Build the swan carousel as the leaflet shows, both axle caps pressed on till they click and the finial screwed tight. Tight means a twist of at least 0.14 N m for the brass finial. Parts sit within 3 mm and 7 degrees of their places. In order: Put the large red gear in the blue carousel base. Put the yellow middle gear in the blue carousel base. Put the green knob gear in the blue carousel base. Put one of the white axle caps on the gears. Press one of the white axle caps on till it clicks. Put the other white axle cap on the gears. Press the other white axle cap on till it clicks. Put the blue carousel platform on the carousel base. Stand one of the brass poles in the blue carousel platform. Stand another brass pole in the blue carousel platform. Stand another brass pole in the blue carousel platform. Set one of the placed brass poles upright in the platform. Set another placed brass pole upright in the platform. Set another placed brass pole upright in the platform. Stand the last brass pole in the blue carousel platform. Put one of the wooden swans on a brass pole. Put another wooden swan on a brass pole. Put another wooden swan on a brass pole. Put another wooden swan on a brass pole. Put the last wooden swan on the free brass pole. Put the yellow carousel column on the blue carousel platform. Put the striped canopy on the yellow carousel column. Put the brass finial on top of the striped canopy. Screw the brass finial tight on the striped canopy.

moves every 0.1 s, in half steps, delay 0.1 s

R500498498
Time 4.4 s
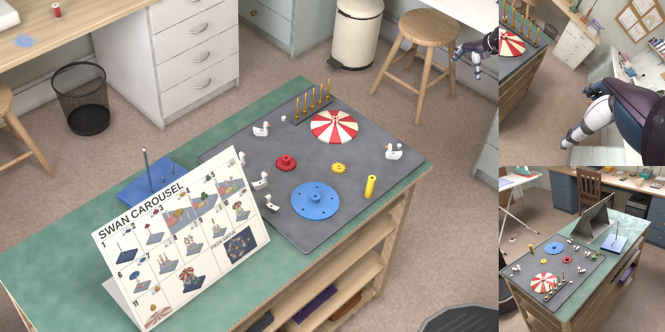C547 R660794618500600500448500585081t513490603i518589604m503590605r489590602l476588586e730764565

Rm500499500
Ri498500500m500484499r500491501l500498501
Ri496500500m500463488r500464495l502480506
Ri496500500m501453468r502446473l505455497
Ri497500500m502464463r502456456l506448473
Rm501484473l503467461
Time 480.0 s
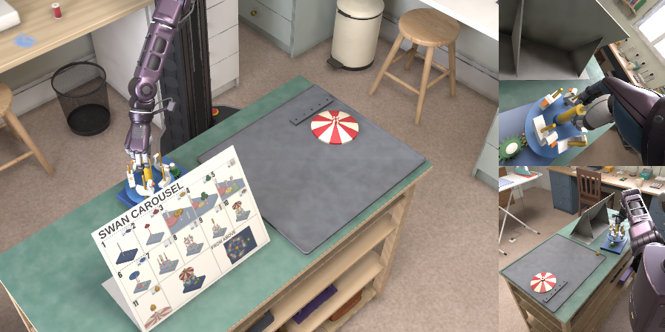C547 R428811538501600501486501401016t512525605i520553605m505554605r492535550l482534545e449727611

Rt500497500i500504500m500503500
R501496506t500495500i500506500m500505500
Rt500490500i500509500m500509500r500499502l500499502
Rt500493500m500506500r500498503l500498502
Rr500498503l500499503
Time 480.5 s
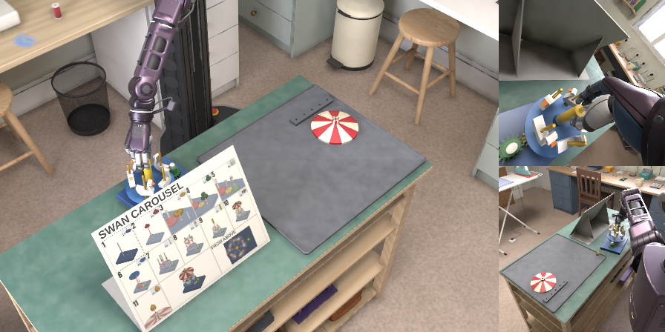C547 R428811538501600501486501401027t512520605i520559605m505560605r492535550l482534546e450727611

Rr500499502l500499502
R501496504t501498500i500502500m500502500r500500502
R501476504i500502500l500500502
R501452504
R503428506r500500501
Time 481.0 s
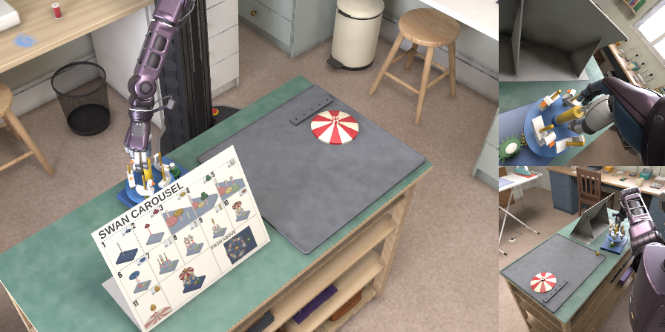C547 R428808538501600501486501401038t513514605i520565605m505565605r492533554l482532549e450726611

R505414507
R517412513
R534422520r500501501
R564458535500494502500
R586492547500486502500
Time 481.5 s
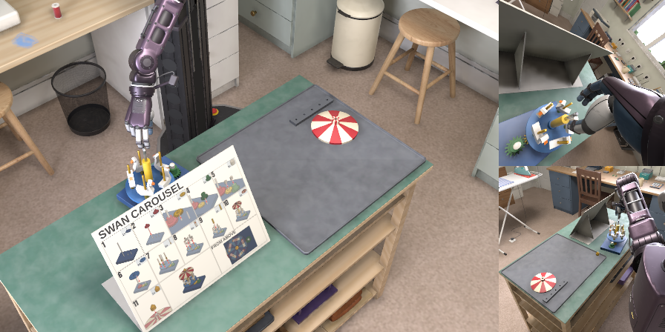C547 R433789540501600500486500401038t513514605i520565605m505565605r492534555l482533550e457710614

R595512551500480500500
R591516550500478500500
R585518549502476500500
R585520549502476500500e421508515
R589522550502472500500
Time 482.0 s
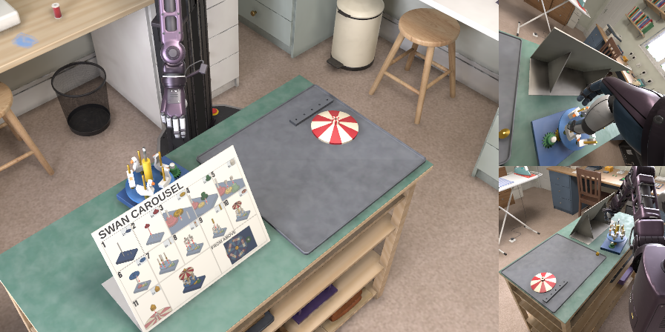C547 R454792552500600500503500400038t513514605i520565605m505565605r492534556l482533550e448699620

R598522553500470500500
R602524554500466500500
R602524554500466500500
R600524552500464500500
R600524552500464498500
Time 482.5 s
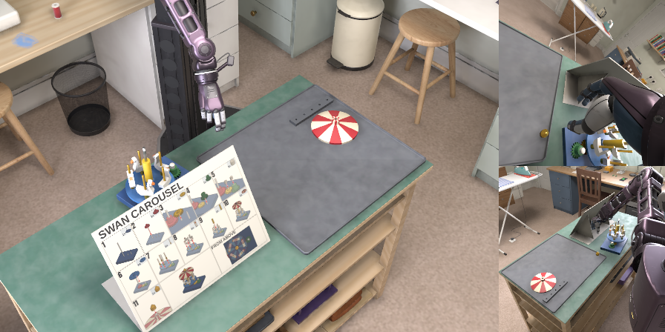C547 R478798564499600500530500405038t513514605i520565605m505565605r492534556l482533550e438705620

R598526553500464498500
R600526552500464500500
R598526553500462500500
R598526553500462500500
R600526552500462498500
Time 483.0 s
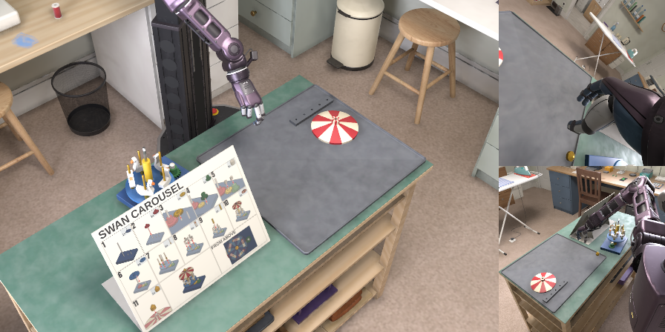C547 R503804577499600500559500419038t513514605i520565605m505565605r492534556l482533550e442714616

R600526552502464498500
R598526553502466498500
R597528551500466500500
R597528551498466500500
R598528553500468498500
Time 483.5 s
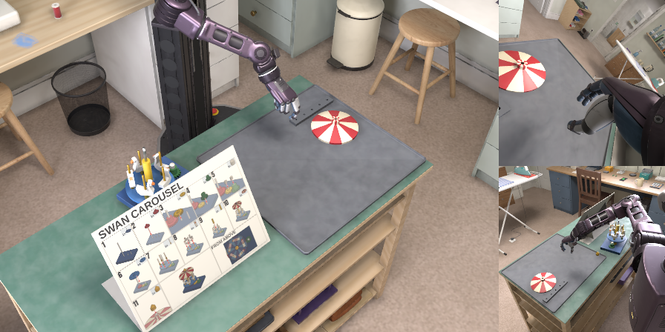C547 R527811589499600500580501440038t513514605i520565605m505565605r492534556l482533550e447736611

R600528552500470498500
R600530552500472500500
R600532552498472500500
R598532553498476498500
R593532551498484498500
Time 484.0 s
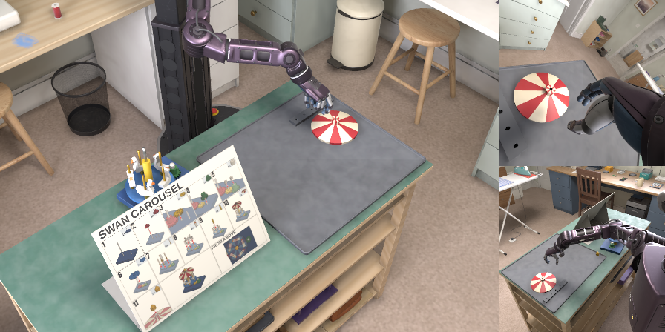C547 R552819602499600500593501462038t513514605i520565605m505565605r492534556l482533550e462765615

R582534545500490498500
R559536533
R532538520
R512524508
hold
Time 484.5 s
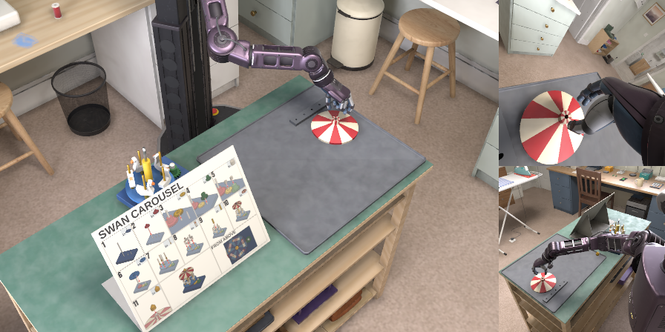C547 R567828610500600500595500469038t513514605i520565605m505565605r492534556l482533550e478776622

hold
hold
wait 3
R498498500
hold
hold
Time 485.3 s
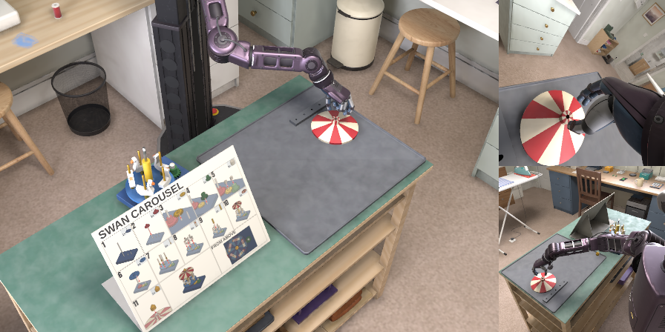C547 R567828610500600500595500468038t513514605i520565605m505565605r492534556l482533550e478776623

hold
R498522502t500504499i500498499m500498499
R498542502t500509498i500496499m500496499r499500498l500500498
R499546504t500503499i500499500m500499500r499500500l501500500e507510507
R500534502t500505499i500498500m500498500r500500499l500500499e508500500
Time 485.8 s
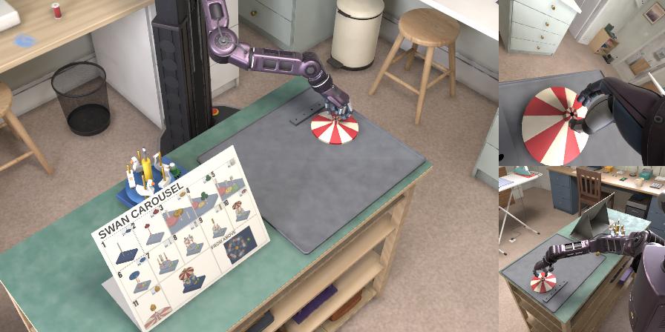C547 R567834610500600500595500468030t513519604i520562605m505562605r492534555l482533549e479778624

R498524502t500500501i500500501m500500501r500500501l500500501
R498516502t500504500i500497500m500497500r500500499l500500499
Rt499496501i500499500m500499500r500500501l500500501
hold
Ri500501500m500501500
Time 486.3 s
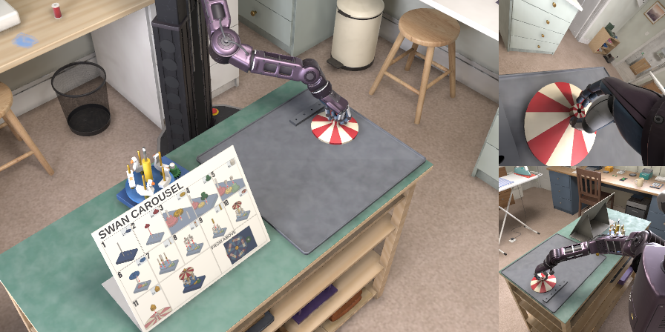C547 R567839610500600500595500468028t513520604i520561605m505561605r492534555l482533550e480778624

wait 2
Rt500506500i500496500m500495500
hold
Rt500506500i500496500m500495500
Rt500505500i500496500m500495500
Rt500500499i500496500m500495500
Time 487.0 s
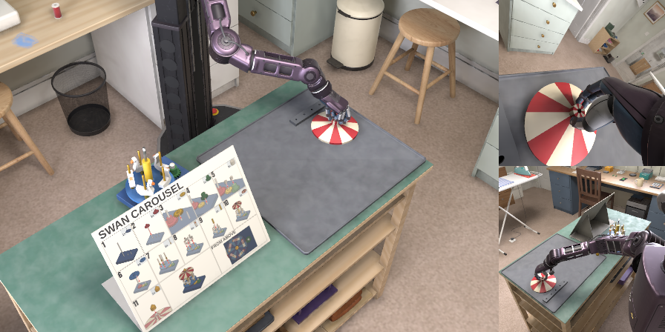C547 R567839610500600500595500468023t512522605i520558605m505557605r492534556l482533550e480778624

Ri500496500m499500500
Rt500503499i500500499m500499499
Rt501510499i500500499m500498499r500500499l500500499
Rt501514497i499498499m500494498r500500497l501500498
Rt501510498m500495499
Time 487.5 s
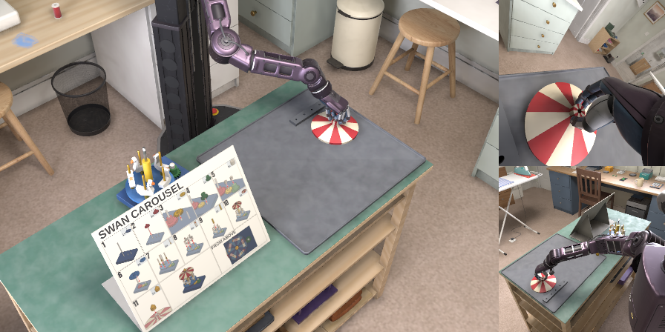C547 R567839610500600500595500468020t513523605i520556605m505556605r492534555l482533550e480778624

R500496502i499496500m500494498l501500498
R500490502r500500498l501500498
R500478502i500496499r500500498
R498464502t500509498r500500498l500500498
R498466500m499493498r500500498l500500498
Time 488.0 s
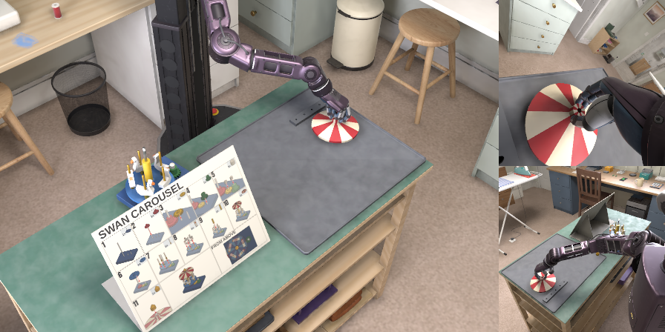C547 R567836610500600500595500468019t513524604i520555605m506556606r492534552l483533547e480778624

R498478502t500510497m499493497r500500498
Rt500512497i499496499r500500498l500500498
R500496502m500493497r500501498l500501498
hold
R496496499i500495499
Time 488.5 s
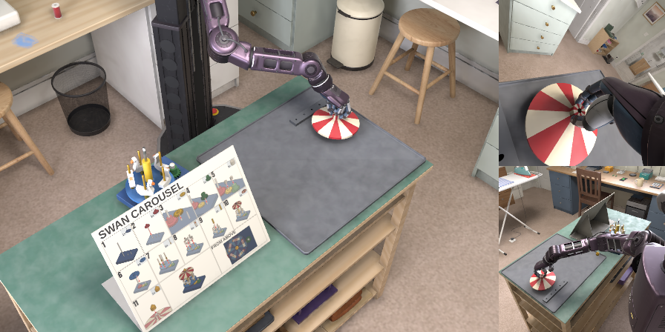C547 R567833610500600500595500468018t513524605i520555605m505555605r492534549l482533544e479776622

R479490488500502500500r499501499l500501499
R458482473500504500500
R432468462500512500500
R415458459500518500500
R405450459500522500500
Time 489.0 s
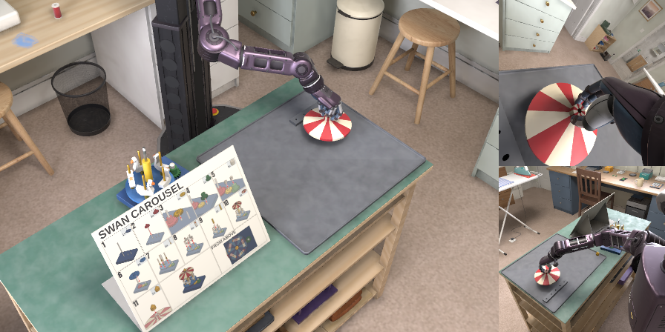C547 R558828604500600500593500463018t513524605i520554605m505555605r491535548l482535543e472772619

R403448459500524500500
R403448459500526500500
R402450458502526502500
R402450458502528502500
R402450458502530500500
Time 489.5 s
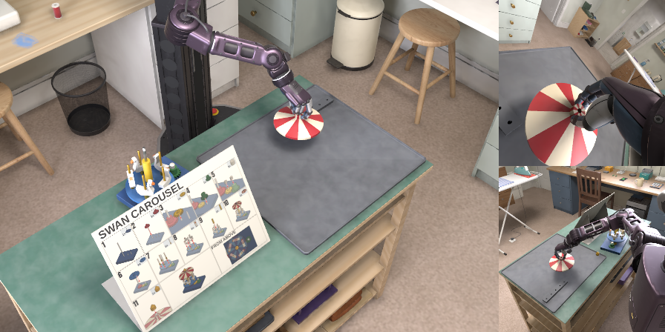C547 R533816593501600500583500444018t513524605i520554605m505555605r491535548l482535543e452752612

R402452458500532500500
R402452458500532500500
R402454458502534500500
R404454455502534500500
R404456455500534500500
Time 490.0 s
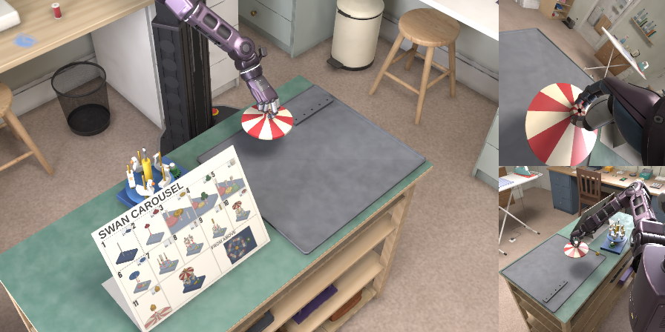C547 R509805582502600501565499424018t513524605i520554605m505555605r491535548l482535543e444720614

R402456454500534500500
R402458454500534500500
R404460453500534500500
R404460453500534502500
R403460449500534502500
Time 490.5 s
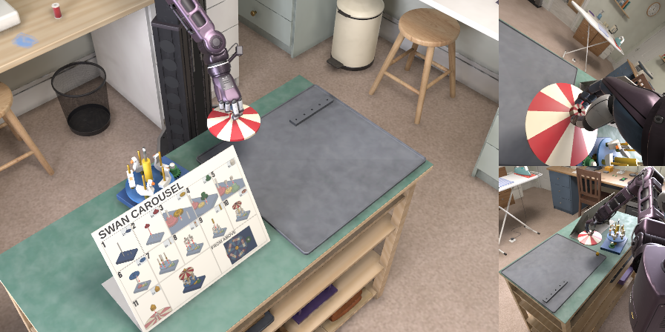C547 R485795570503600500540499408018t513524605i520554605m505555605r491535548l482535543e438704621

R403462451500532500500
R403464449500530500500
R403466449500530500500
R405468449500528500500
R405470449498526500500
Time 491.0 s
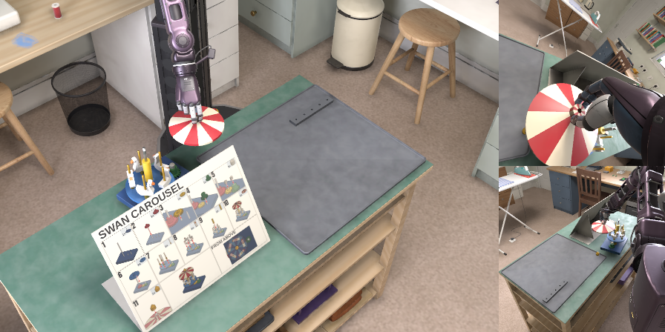C547 R460786557504600501514500401018t513524605i520554605m505555605r491535548l482535543e443694625

R404470447498526500500
R402474445498524500500
R404480445500522500500
R413496451500516502500
R425510459500510502500
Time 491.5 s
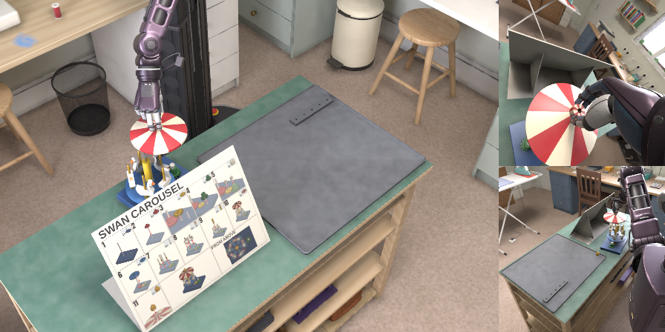C547 R436780542504600500494500400018t513524605i520554605m505555605r491535548l482535543e457699619

R455524476
R482530493498502500500
R498520502
hold
hold
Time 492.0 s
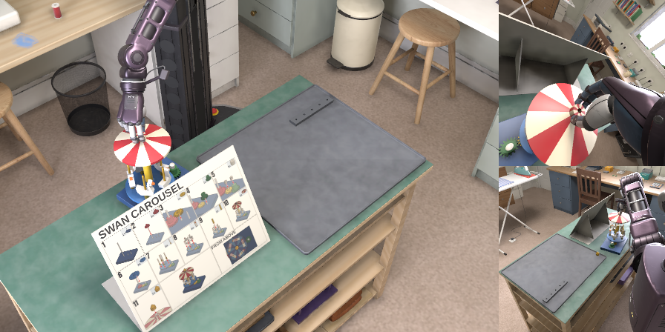C547 R428785538504600500490500400018t513524605i520554605m505555605r491535548l482535543e453710614

R503500504
hold
R502500502
R502504502500502500500
R502506502502504500500
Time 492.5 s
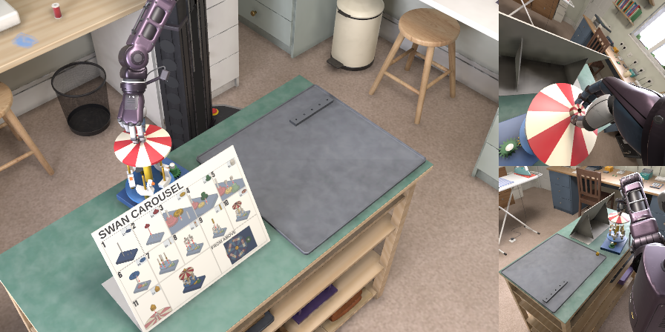C547 R428786538504600499490500400018t513524605i520554605m505555605r491535548l482535543e453710614

R502506502
R503504504
R501504504
R501504504
R501504504
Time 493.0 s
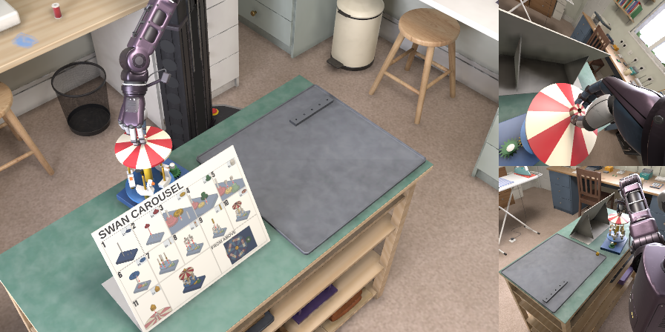C547 R428788537504600500489501401018t513524605i520554605m505555605r491535548l482535543e454712614

R501504504
hold
hold
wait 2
R503496504
R505496505
